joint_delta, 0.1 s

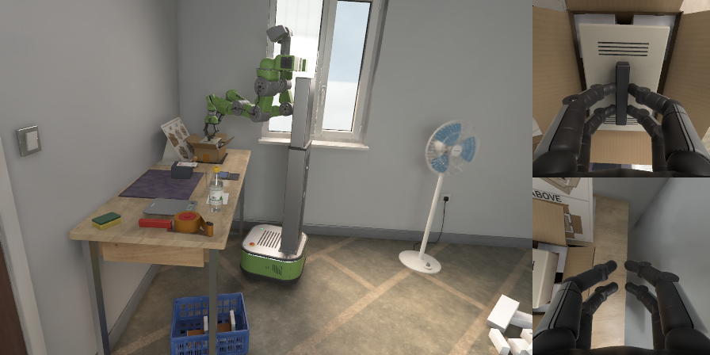R joints 8 -19 82 53 31 -101 91, 614 -273 240, 52 -7 -85, 30 -92 26, 9, tips 18 -13 147, 18 12 147, -18 13 147, -18 -13 147. L joints -28 15 68 16 40 -121 80, 553 -42 171, 3 2 -100, -98 -18 -3, 12, tips 18 15 146, 18 -13 146, -18 -13 147, -18 14 146. Torso joints 773. Base. Camera -420 2036 657, 24 -92 -33, -96 -27 6

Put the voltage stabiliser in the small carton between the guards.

R500497501503500500500501t500500501i500500500m500500500r500500500 L499496510500504494504489t500476488i500531481m500535480r500466480 B500500500
